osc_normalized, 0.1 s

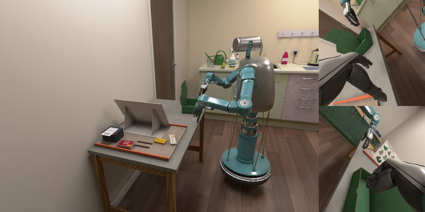R 451 1 151, 22 15 -96, 28 94 21, 0, tips 14 39 124, 22 48 125, 4 49 125. L 420 381 85, 19 8 -98, -35 94 1, 93, tips 15 7 124, 21 -101 125, 4 -101 125. Base. Camera 131 1803 771, 37 -85 -37, -93 -37 -6

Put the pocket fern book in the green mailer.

[0.000, 0.000, 0.000, 0.000, 0.000, 0.000, 0.99, 0.000, 0.000, 0.000, 0.000, 0.000, 0.000, 0.000, 0.000, 0.000, 0.000, 0.000, 0.000, 0.000, 0.000, 0.000, -0.93, 0.000, 0.000, 0.000, 0.000, 0.000, 0.000, 0.000, 0.000, 0.000, 0.001, 0.027, -0.006]
